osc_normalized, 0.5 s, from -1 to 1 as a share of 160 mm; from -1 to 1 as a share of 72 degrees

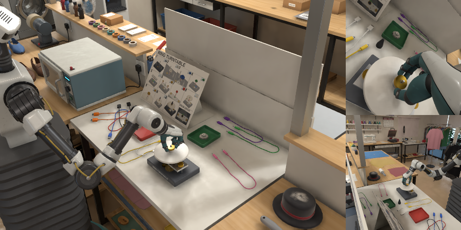R 505 -338 981, 0 0 -100, 99 17 0, 27, tips 15 24 125, 24 66 125, 6 66 126, -10 40 66, -21 39 59. Camera -87 -1423 1955, 41 73 -55, 86 -51 -5

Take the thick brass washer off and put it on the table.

[0.000, -0.003, 0.123, 0.000, 0.001, -0.004, 0.79, 0.005, 0.073, -0.015, -0.007, -0.009, -0.005, 0.000, -0.037, -0.013, 0.000, 0.003, -0.025, 0.004, 0.001, -0.015]
